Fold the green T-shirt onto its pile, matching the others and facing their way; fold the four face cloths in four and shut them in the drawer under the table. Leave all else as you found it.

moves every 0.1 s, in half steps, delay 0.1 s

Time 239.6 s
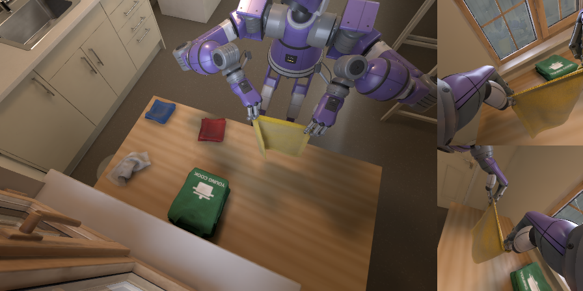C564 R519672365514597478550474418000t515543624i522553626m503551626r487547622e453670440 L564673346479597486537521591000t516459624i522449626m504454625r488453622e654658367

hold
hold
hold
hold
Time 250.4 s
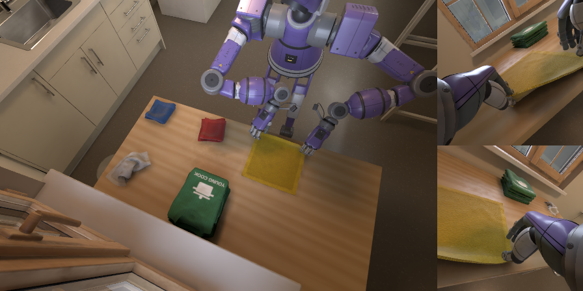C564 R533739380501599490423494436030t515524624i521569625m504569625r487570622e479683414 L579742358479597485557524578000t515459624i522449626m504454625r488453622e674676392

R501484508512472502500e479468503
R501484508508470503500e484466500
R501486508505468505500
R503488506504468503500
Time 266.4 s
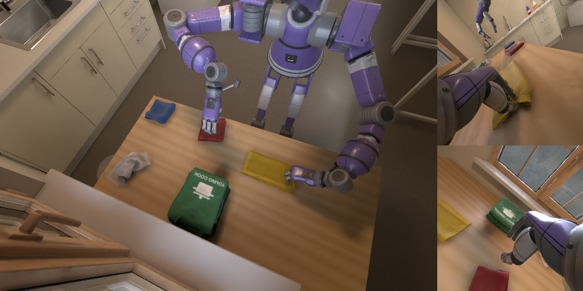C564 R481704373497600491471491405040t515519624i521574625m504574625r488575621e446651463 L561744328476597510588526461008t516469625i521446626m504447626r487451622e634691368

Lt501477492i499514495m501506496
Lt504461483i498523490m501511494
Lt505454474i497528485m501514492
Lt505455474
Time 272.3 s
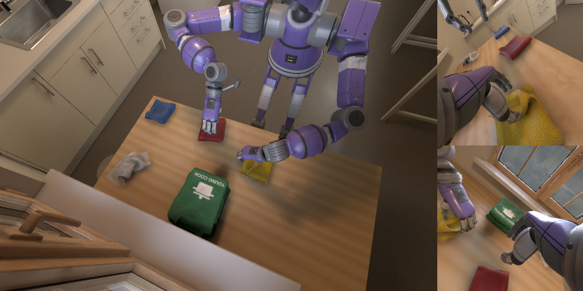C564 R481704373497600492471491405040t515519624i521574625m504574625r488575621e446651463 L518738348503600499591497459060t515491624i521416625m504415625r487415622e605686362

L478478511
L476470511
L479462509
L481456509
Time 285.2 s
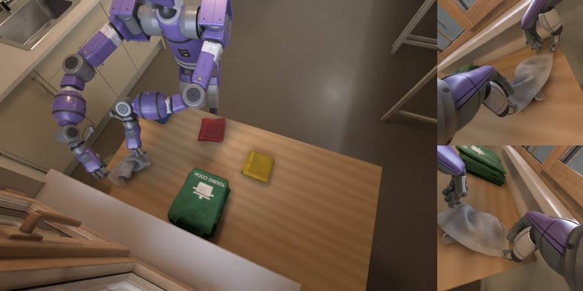C564 R351733340501600500553500415026t515527624i521567625m504567626r488568621e338668430 L387733364500600500493500600024t515473624i521433625m504434625r487433622e461685398

hold
R498510500 L498510500
R498520498 L498520500e498500500
R498524498 L500524500e498496498
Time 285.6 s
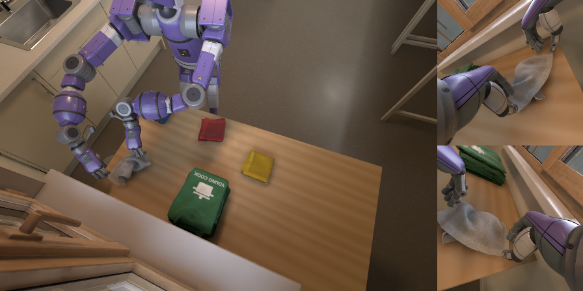C564 R351735340500600500553500415026t515527624i521567625m504567626r488568621e339669430 L387735364500600500493500600024t515473624i521433625m504434625r487433622e461685398

R496522497 L500522498e500496498
R497522495 L500522500e498502502
R496524497 L500524502e497508504
R498522498 L500524500
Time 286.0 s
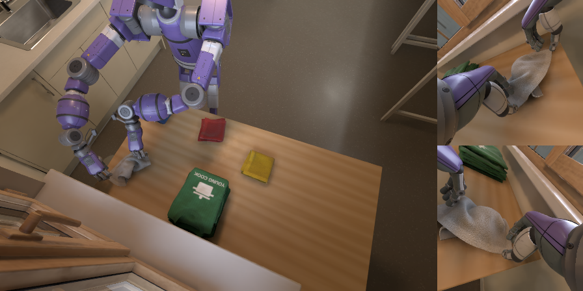C564 R350740339500600500553500415026t515527624i521567625m504567626r488568621e341671429 L387740364500600500493500600024t515473624i521433625m504434625r487433622e461685398

R498522498 L500522500
R497524495 L500522500
R497522495 L500522500
R500512498 L498514502
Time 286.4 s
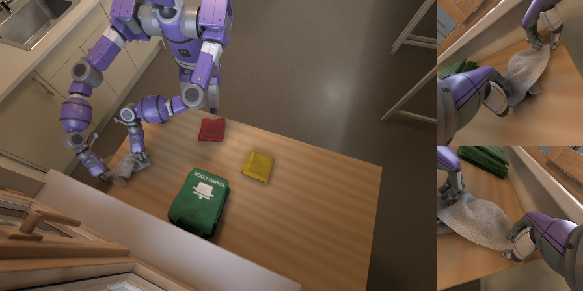C564 R350745338500600500553500415025t515527624i521567625m504567625r488568621e344675427 L387745364500600500493500600024t515473624i521434625m504434625r487433622e460688399

hold
Rm500501500 L500504502
hold
Rt500502500i500498500m500498500r500498500 L500504500t500498500i500502500m500502500r500503500
R500504500t500504500i500496500m500496500r500496500 L500504498t500496500i500505500m500504500r500505500
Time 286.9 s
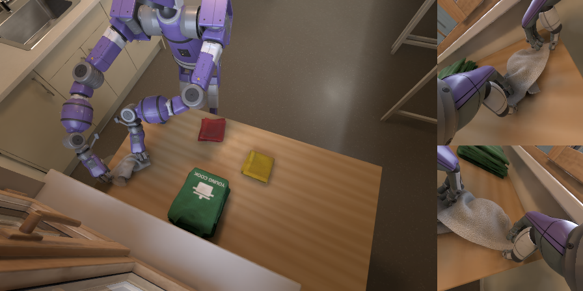C564 R350745338500600499553499415025t515527624i521567625m504567625r488568621e344675427 L387745364500600499493501600024t515473624i521433625m504434625r487433622e460688400

R501504496t500504500r500496500 L501504496r500506500
R501504496t500504500i500496500m500496500r500496500 Lt500497500i500505500m500504500r500506500
R503504496t500504500i500496500m500496500r500496500 L500504498t500497500i500505500m500504500r500506500
R503504496t500504500i500496500m500496500r500496500 L501504496i500505500m500504501r500506500
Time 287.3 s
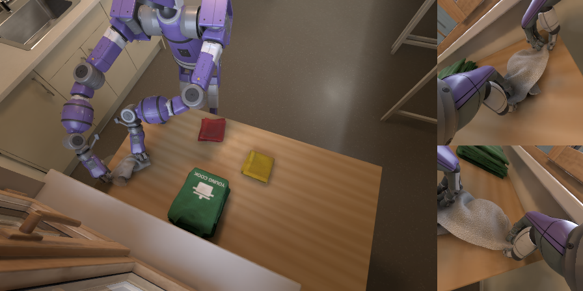C564 R350745337500600499553499415014t515532624i521561625m504561625r488563621e346676426 L387745363500600499493501600013t515468624i521439626m504439625r487441622e460688399

R503504496t500504500i500496500m500496500r500496500 L501504496t500497501i500505500m500504501r500506500
R503504496t500504500i500496500m500496500r500496500 L501504496t500497500i500506500m500504500r500506500
Rt500504500i500496500m500496500r500496500 L499504496t500495500i500506500m500505500r500506500
R500504498t500504500i500496500m500496500r500496500 Lt500494500i500506500m500505500r500506500
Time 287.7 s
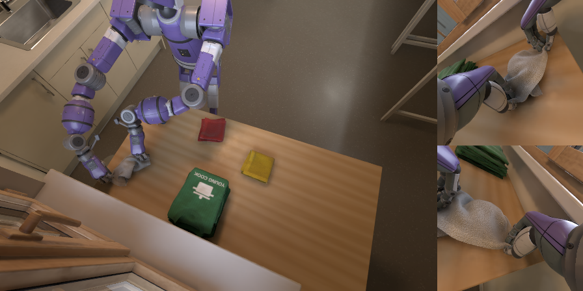C564 R351745337500600499553499415005t515536624i521556625m504556625r488557621e347676425 L387745361500600499493501600005t515465625i521445626m504445625r487449622e460687399

Rt500505500i500496500m500496500r500496500 Li500507499m500505500
Rt500506499i500496500m500496500r500496500 Lt500492499i500507498m500506499
Rt500507499i500495500m500496500r500496500 L500506502t500496499i500503499m500506499
Rt500503499i500494499m500495500r500496500 Lt501486496i499507497m500503498
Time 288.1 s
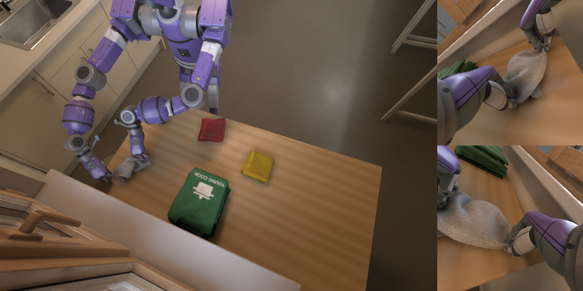C564 R351745336500600499553499415002t515536626i521554626m504553626r488552621e348676424 L387745361500600499493501600001t515465626i521449626m504448626r487453622e460687399

Ri500498499m500494500r500495500 Lt503469487i498517492m501508495
Rt500507498i500496499m500499499r500496500 Lt506455476i497526487m501512493
Rt502524492i499487495m500496497 Lt507452471i497529485m501514492
Rt504539481i498478490m501492494
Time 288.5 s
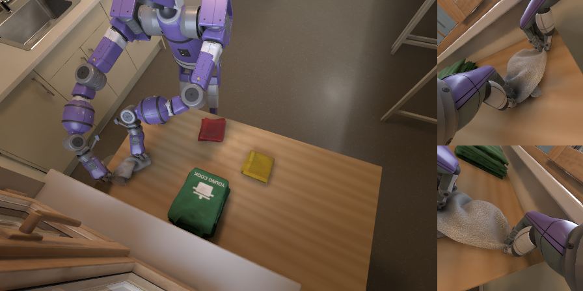C564 R351745336500600499553499415000t515536626i521552626m504551625r488548622e348676424 L387745362500600500493500600000t515462625i521449626m503452624r487453622e460687399

Rt507549471i497472485m501487493 Lt507453471i496529484
hold
hold
Ri497471484m498487492 Lt506452471m499512493
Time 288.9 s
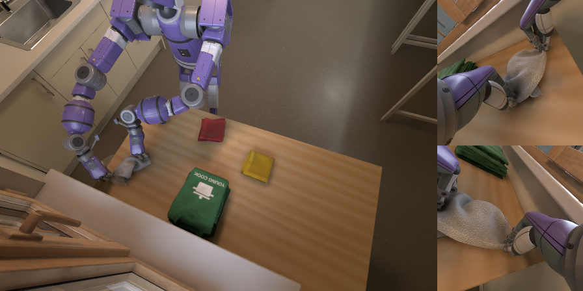C564 R351745336500600500553499415000t516538625i522552626m507551625r488547621e348676424 L387745362500600500493500600000t516462625i522450626m506451624r487453622e460687399

R500504502 L502504498
R500486502500502500500 L506486501
R501464504 L510464501500502500500
R505446509500506500500 L516446502498504500500
R510440516498508500500e453454530 L522440503498506500500e532472476
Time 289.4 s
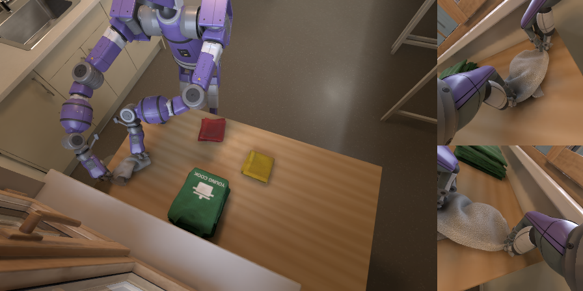C564 R351740337500600500552499415000t515539625i521552626m506551625r488547621e342672428 L388740362500600499494501600000t516462625i522449626m506451625r487453622e463685397

R513438520498512498500 L528438504498508500500
R515438524498514498500 L534438505498512500500
R518436529498516498500 L538436505498514500500
R524432534496518497500 L542432504498514500500
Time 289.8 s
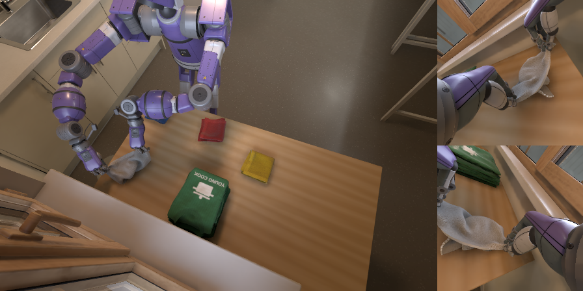C564 R354727341501600498544498410000t515539625i521552626m506551625r488547621e332661436 L395727363500600497502503600000t516462625i522449626m506451625r487453622e473680392

R527434538496520497500 L546434504498514500500e555468479
R530434543496520497500e472450541 L548434505496516499500e559464482
R532436545498522498500 L548436505496518499500e560468486
R534436545496524497500 L550438503496520499500e564470491
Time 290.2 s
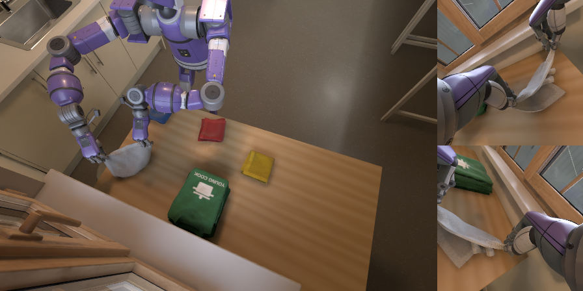C564 R360712350501600494530494405000t515539625i521552626m506551625r488547621e325650445 L405712364499600494513506599000t516462625i522449626m506451625r487453622e486673388

R536440547496524497500 L550440503496520499500e565470495
R538440548496524497500 L550442503496518501500e563470499
R540444548496524497500 L548444501496518501500
R542446550496526499500 L548446501496520501500
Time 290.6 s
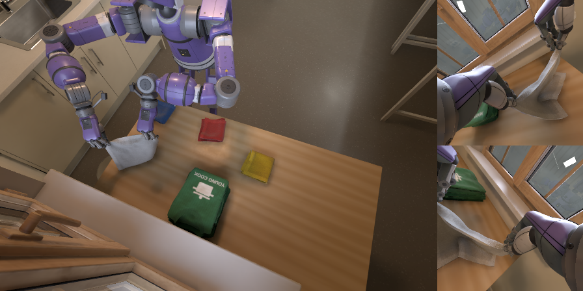C564 R368699360501600491513490401000t515539625i521552626m506551625r488547621e322645452 L416699364497600491527509596000t516462625i522449626m506451625r487453622e500667388

R544448548496526499500 L546446500496520501500
R544452546498524500500 L544452502498518502500
R542454546498522500500 L542454502498518502500t506453471
R542460546498522500500 L538458501496518501500
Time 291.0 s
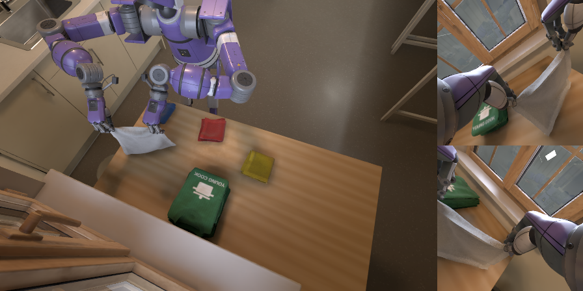C564 R377687371499599487494487401000t515539625i521552626m506551625r488547621e323641453 L425688365495599489541513591000t516462625i522449626m506451624r487453622e513662390

R543464540496520499500e517468480 L534464501496516501500
R539468538498518500500 L530468500498516502500
R536472533498516500500 L526470500498514502500
R532476529498516502500 L522474501498512502500
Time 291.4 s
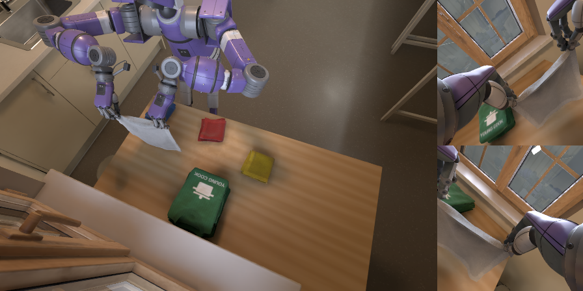C564 R385680379497599485480484403000t515540625i521552626m506551625r488547621e326635448 L433680365492599487551516584000t516462625i522449626m506451624r487453622e522659394

R527480524498514502500 L518480500498510500500
R524484519500510500500 L514484500500508500500
R516488514500506500500 L510490499500506502500
R509494509500504500500 L506494501
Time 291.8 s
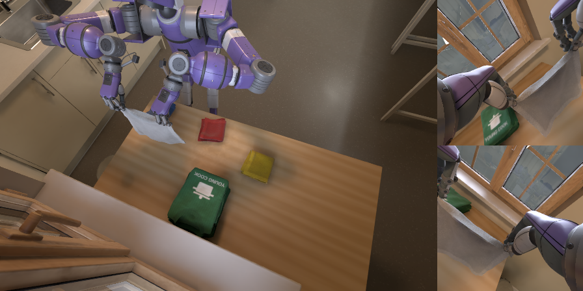C564 R391675384495598483471483406000t515540625i521552626m506551625r488547621e330631444 L436675365490599486557517580000t516462625i522449626m506451624r487453622e526658396

R503498505 L504498501
R502500500
hold
hold
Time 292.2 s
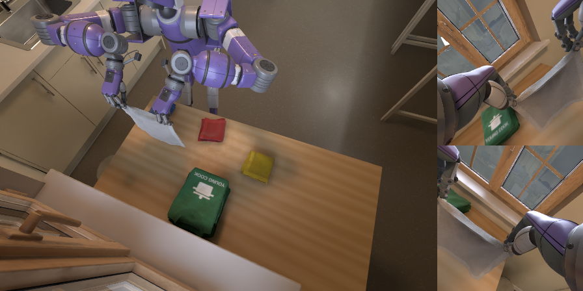C564 R392675385495598483470483406000t515540625i521552626m506551625r488547621e330630443 L437675365490598486558518580000t516462625i522449626m506451624r487453622e527658396

hold
hold
hold
hold
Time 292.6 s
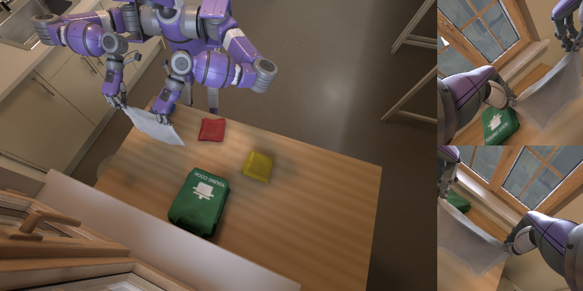C564 R392675385495598483470483406000t515540625i521552626m506551625r488547621e330630443 L437675365490598486557517580000t516462625i522449626m506451624r487453622e527658396

hold
hold
hold
hold
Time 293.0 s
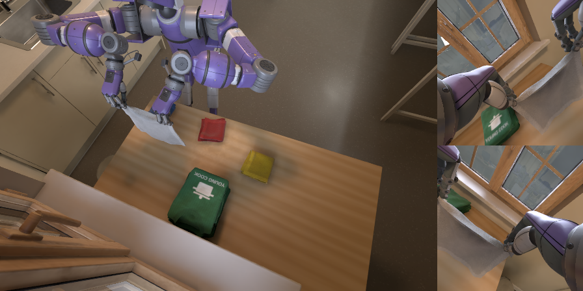C564 R392675385495598483470483406000t515540625i521552626m506551625r488547621e330630443 L437675365490598486557517580000t516462625i522449626m506451624r487453622e527658396

hold
hold
hold
hold
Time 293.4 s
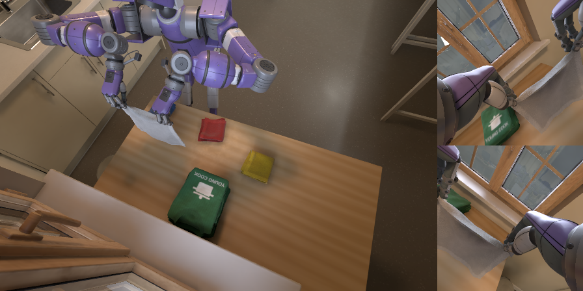C564 R392675385495598483470483406000t515540625i521552626m506551625r488547621e330630443 L437675365490598486557517580000t516462625i522449626m506451624r487453622e527658396

hold
hold
hold
hold
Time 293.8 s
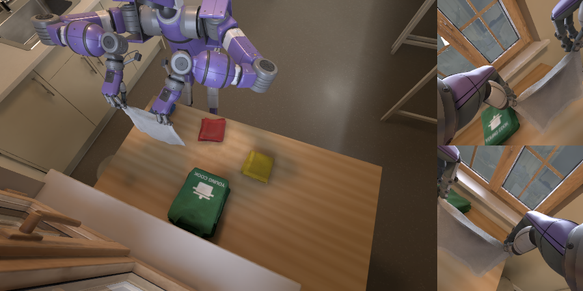C564 R392675385495598483470483406000t515540625i521552626m506551625r488547621e330630443 L437675365490598486557517580000t516462625i522449626m506451624r487453622e527658396

R502502502 L502502502e504494503
R506518515 L506518513e513502508
R511536526 L511536524
R509546521 L509548521
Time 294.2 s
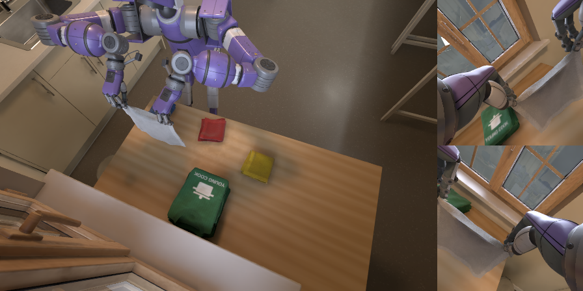C564 R392678387495599483470483406000t515540625i521552626m506551625r488547621e330632442 L438678367490598486557517580000t516462625i522449626m506451624r487453622e529659398

R506548513e504516488 L506548513
R500542502 L502542502
R495534491 L497534492
R486530470 L486530472
